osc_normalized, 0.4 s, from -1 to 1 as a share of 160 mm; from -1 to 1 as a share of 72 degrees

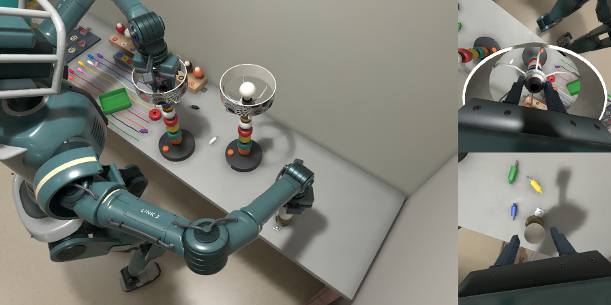R 502 -431 74, 0 0 -100, 85 -53 0, 64. L 340 -14 297, 0 0 -100, -68 73 0, 41. Base. Camera 159 -678 1026, 27 45 -85, 85 -52 -1

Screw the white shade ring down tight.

[0.000, 0.000, 0.000, 0.000, 0.000, 0.000, -0.16, 0.001, -0.002, 0.000, -0.001, 0.000, -0.016, 0.28, 0.000, 0.000, 0.000]
